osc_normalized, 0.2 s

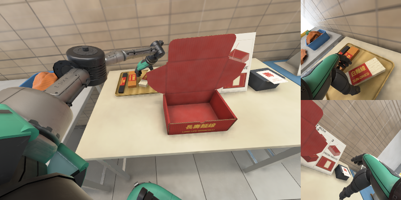R 585 -262 211, 60 18 -78, 75 21 63, 96, tips 15 -12 123, 21 106 124, 4 106 125, -13 107 122, -28 104 102. L 677 390 61, 20 2 -98, 10 -100 0, 74, tips 15 -2 124, 21 -91 125, 4 -92 125, -12 -92 122, -28 -93 108. Base. Head 28 38. Camera 147 41 461, 59 38 -72, 47 -88 -8

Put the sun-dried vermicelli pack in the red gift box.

[0.000, 0.000, 0.000, 0.000, 0.000, 0.000, -1.00, 0.000, 0.000, 0.000, 0.000, 0.000, 0.000, 0.000, 0.000, 0.000, 0.000, 0.000, 0.000, 0.000, 0.000, 0.000, -0.003, -0.002, -0.130, 0.000, 0.001, 0.007, -0.55, 0.000, 0.000, 0.000, 0.000, 0.000, 0.000, 0.000, 0.000, 0.000, 0.000, 0.000, 0.000, 0.000, 0.000, 0.000, 0.000, 0.000, 0.000, 0.000, 0.000]
